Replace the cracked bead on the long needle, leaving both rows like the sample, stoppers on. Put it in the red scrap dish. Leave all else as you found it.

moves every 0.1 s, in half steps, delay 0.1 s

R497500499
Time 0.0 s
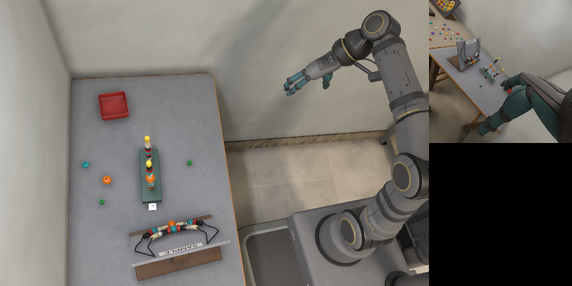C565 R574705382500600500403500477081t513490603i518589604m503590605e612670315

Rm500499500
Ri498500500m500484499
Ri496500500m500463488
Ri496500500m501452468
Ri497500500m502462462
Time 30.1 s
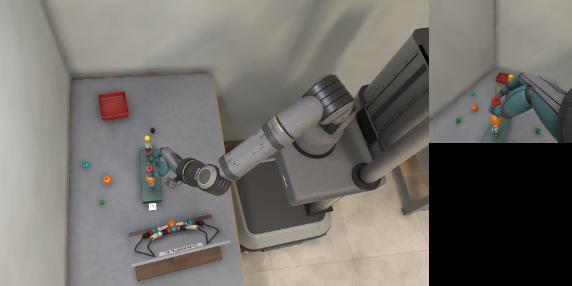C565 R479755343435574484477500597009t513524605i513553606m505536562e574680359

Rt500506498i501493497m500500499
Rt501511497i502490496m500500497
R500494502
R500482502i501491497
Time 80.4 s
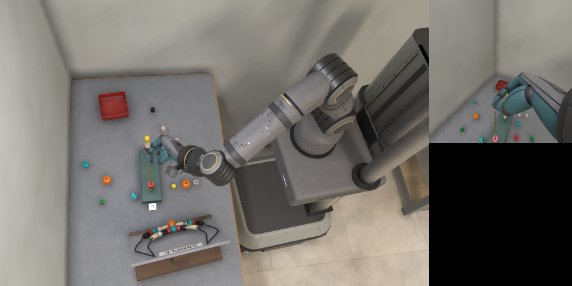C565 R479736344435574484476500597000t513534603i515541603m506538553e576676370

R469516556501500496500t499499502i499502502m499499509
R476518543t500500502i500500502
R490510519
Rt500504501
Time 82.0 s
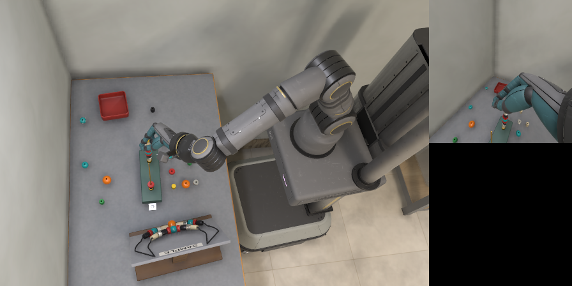C565 R474738352436576484476500597000t512534604i515543605m505537558e575676372

hold
Ri501497499
hold
Rt501504498
B506500500
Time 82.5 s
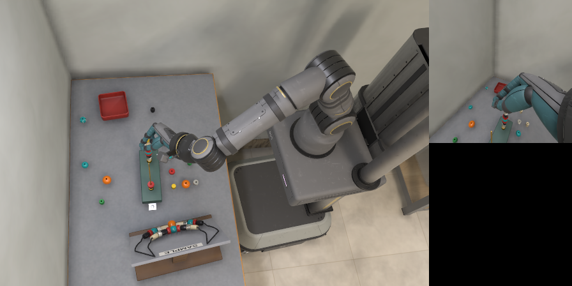C565 R474738352436576484476500597000t512534604i515543605m505537557e575676372

B517500500
B526501500
B523501500
hold
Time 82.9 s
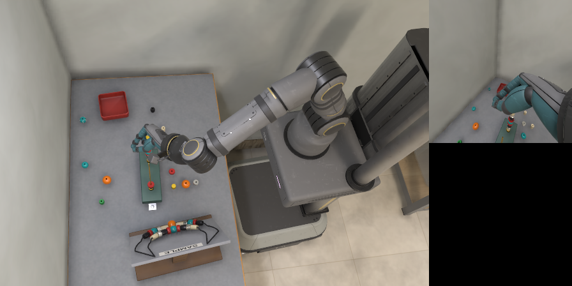C565 R468738350437576484476500597000t512534604i515543605m505537557e570676370

hold
hold
hold
hold
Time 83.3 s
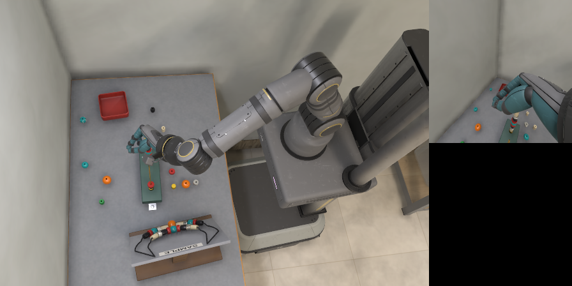C565 R467738350436576484476500597000t512534604i515543605m505537557e567676370

hold
R500498502
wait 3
R493504509t500502499i500499499
R487512521t500495500i499506501m500500502
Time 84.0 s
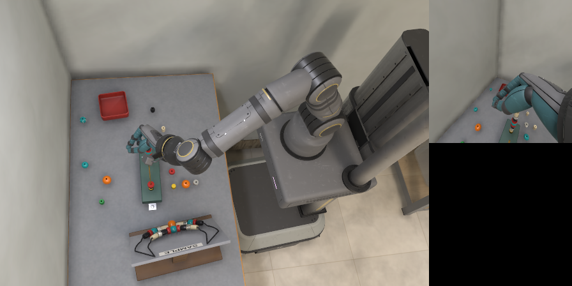C565 R466738350436576484476500597000t512534604i515543605m505537557e567676370

R473526541t500485500i499516501m500500504
R460538557t500482500i498520500m500500505
R448548574
R441554583
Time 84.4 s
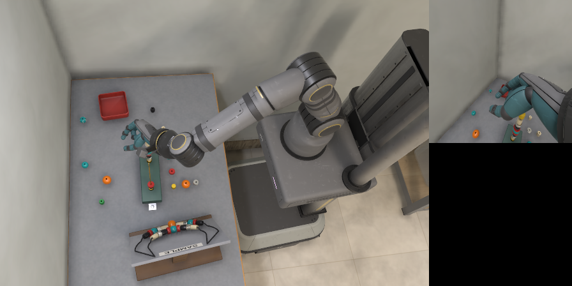C565 R462742357437576484476500597014t512521604i514558606m505536562e565677370

R438556589500500502500i499503500
R438558589t501500501
R438562589i500499500
R438564587i500499500
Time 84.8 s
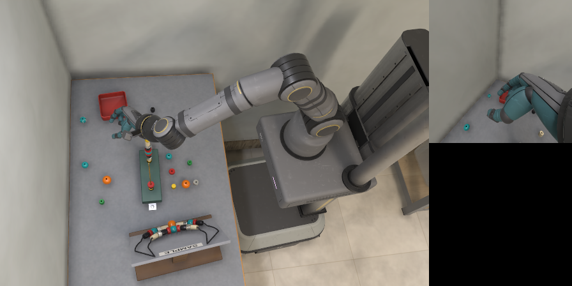C565 R451753372436575484477500597022t512516604i513563606m505537562e557681372

R439568583i500498500
R441570581t500501500
R442574577500500502500
R442578575
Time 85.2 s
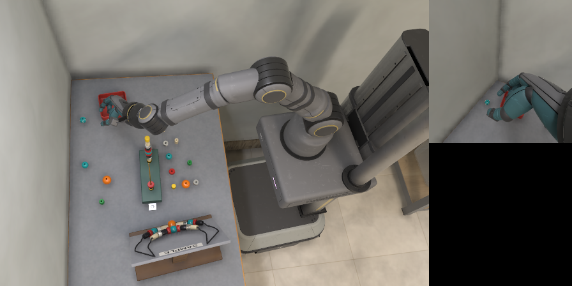C565 R439766388436575484476500597020t513517605i513562606m505537562e544692376

R443584569
R445588564500500502500
R453588550
R461584535
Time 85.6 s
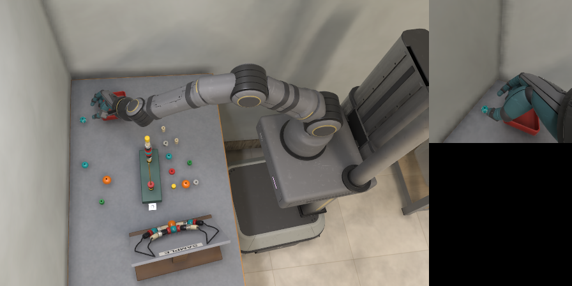C565 R429782399436575484477500597020t513517605i513561606m505537562e534707380

R474566517500500502500
R483546506
R492522499
hold
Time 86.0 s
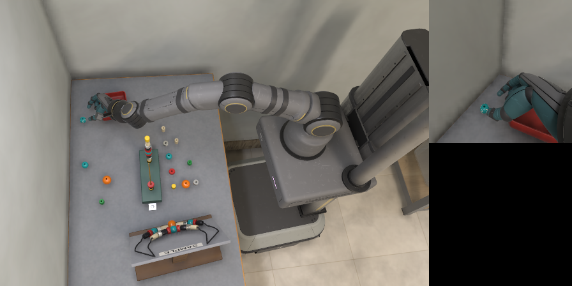C565 R426791402435575484477500597020t513517605i513561606m505537562e530716381

hold
hold
R492504499
R482510496
R471524492
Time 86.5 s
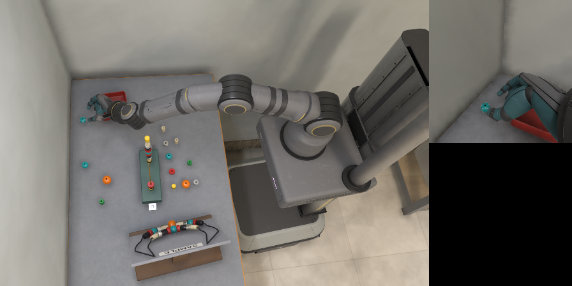C565 R425792401435574484476500597020t513517605i513561606m505537562e530718382

R467534490
R473538492
R484532498
R494518499
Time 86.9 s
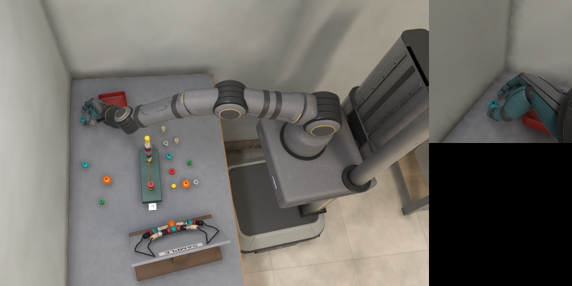C565 R420797400435575484477500597020t513517605i513561606m505537562e528729383

hold
hold
hold
Rt500503500i500496500
Rt500505500i500494500
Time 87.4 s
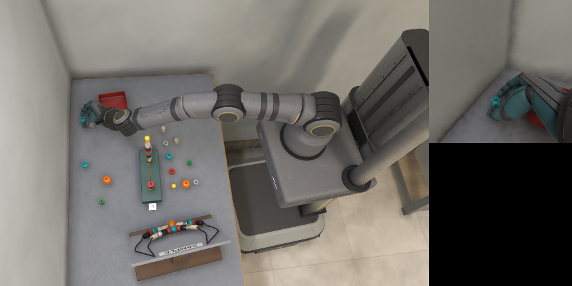C565 R419799400435574484477500597020t513517605i513561606m505537562e528731382

Rt500505500i500494500
Rt500505500i500494500
Rt500505500i500494500
Rt500504500i500494500
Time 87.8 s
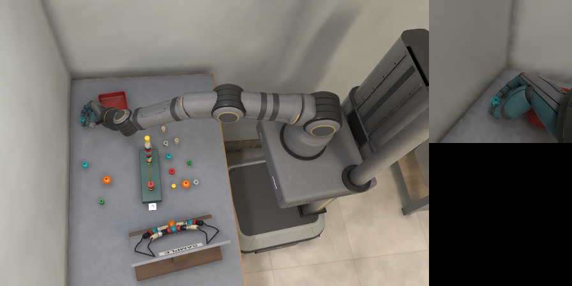C565 R419799400435574484477500597012t513522605i513555606m505537562e528731382

Rt500505500i500493500
Rt500503499i500495498
Rt500507498i501491497m500500498
Rt501512496i502488495m500500497
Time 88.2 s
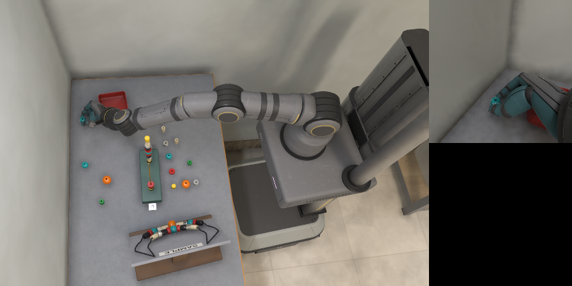C565 R419799400435574484477500597008t513523605i513551606m505537563e528731382

R500498502i502489496
R500486502t501513496i502488496m500500497
R500470502t501512497m500500497
R508442503
